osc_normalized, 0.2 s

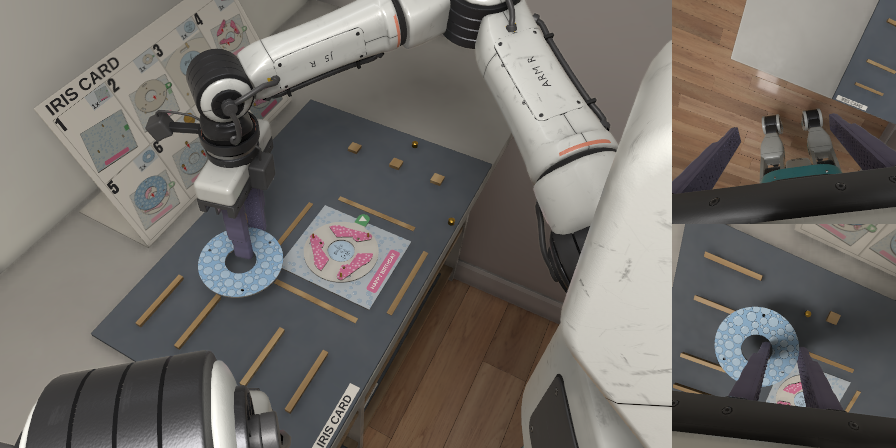R 432 -427 79, 1 0 -100, -28 -96 -1, 40. L 358 18 270, 0 0 -100, 0 -100 0, 128. Base. Camera 292 77 718, 2 -63 -77, -100 -1 -2

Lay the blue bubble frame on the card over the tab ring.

[-0.294, -0.123, 0.001, -0.003, -0.001, -0.076, 0.39, 0.000, 0.000, 0.000, 0.000, 0.000, 0.000, -1.00, 0.000, 0.000, 0.000]
